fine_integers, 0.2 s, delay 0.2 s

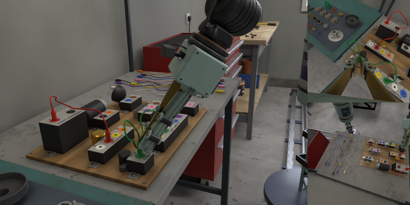R 917 442 85, 55 -7 -83, -12 -99 1, 11. Base. Camera 1008 1030 397, -17 -92 -34, -98 20 -5
91717,44156,8473,29627,-1757,8906,1127,0,0,0

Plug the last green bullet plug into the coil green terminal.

91793,44146,7252,29619,-1762,8901,0,-4,-9,-2
